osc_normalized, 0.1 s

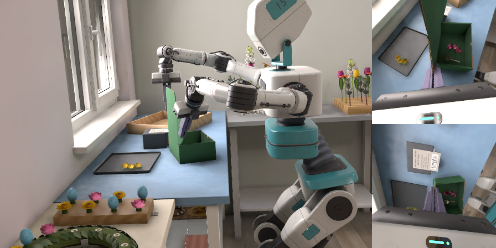R 562 -202 193, 1 14 -99, -100 0 -1, 2. L 478 73 137, 33 -50 -80, -84 -54 -1, 2. Base. Camera 311 1850 543, 8 -98 -20, -100 -7 -7

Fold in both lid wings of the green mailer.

[-0.024, -0.002, 0.000, -0.008, -0.016, -0.122, 1.00, -0.003, -0.010, 0.000, 0.005, -0.014, 0.078, 1.00, 0.000, 0.000, 0.000]
